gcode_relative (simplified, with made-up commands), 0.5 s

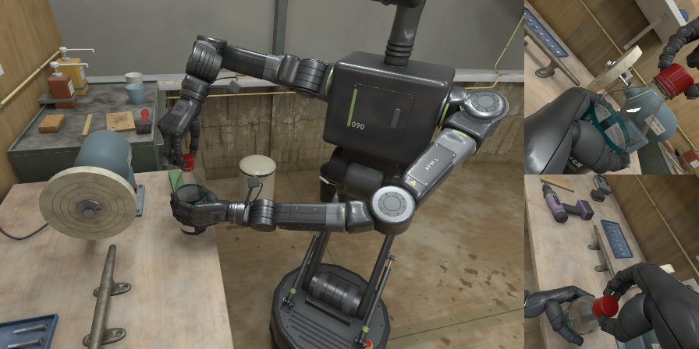R 438 -347 1124, -1 0 -100, 100 0 -1, 27, tips 14 25 124, 25 67 126, 6 67 125, -10 41 57, -21 41 52. L 434 -371 1003, -21 -98 0, -98 21 -2, 51, tips 15 -9 124, 21 -76 125, 4 -73 125, -12 -74 122, -28 -88 108. Camera 917 142 1535, -72 -41 -56, -52 85 4

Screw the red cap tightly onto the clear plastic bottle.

T1 G91 G1 X0.0 Y-0.5 Z-1.1 A-0.1 B-0.3 C-23.3 S11.1
T1 M100 (thumb) 0.9 6.9 -3.1
T1 M100 (index) -0.5 -2.0 -1.1
T1 M100 (middle) -0.5 -2.7 -2.4
T1 M100 (ring) 0.4 1.7 -0.7
T2 G91 G1 X0.0 Y0.0 Z0.0 A0.0 B0.0 C0.0 S34.6
T2 M100 (little) 1.1 0.7 -0.1
